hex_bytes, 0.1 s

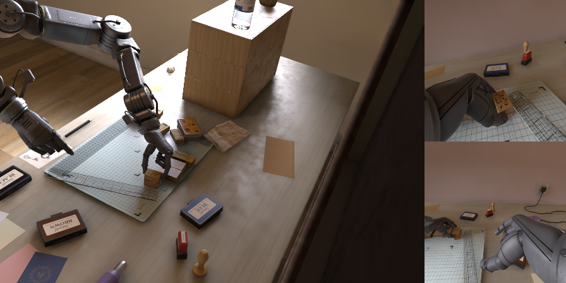R -262 614 758, 45 80 40, 66 0 -75, 37, tips 13 5 105, 12 73 105, 5 36 62, -8 34 55, -18 32 50. L -49 748 843, -13 86 -49, -96 1 28, 25, tips 13 -13 104, 12 -64 105, 5 -38 53, -9 -35 47, -18 -35 43. Camera 789, 9 59 80, 99 -15 0

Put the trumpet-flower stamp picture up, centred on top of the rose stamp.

8008008008008008008A680080080080080080080080080080080080080080080080480B7FA800800800A9F7FE81A7FE8037E6800800800800800800800800800800
